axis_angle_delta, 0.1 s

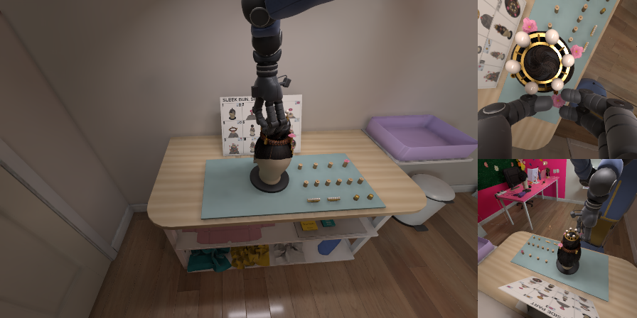R 697 30 305, -7 -10 -99, -80 -59 12, 10, tips 0 -18 159, 15 15 160, -15 14 160. Base. Camera 139 14 657, 73 15 -66, 20 -98 0

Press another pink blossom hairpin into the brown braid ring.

position: 0.0 0.0 -0.5; gripper: 0.0; thumb: 0.0 0.6 -0.4; index: 0.0 -0.5 -0.2; middle: 0.0 -0.4 -0.2
base: 0.0 0.0 0.0
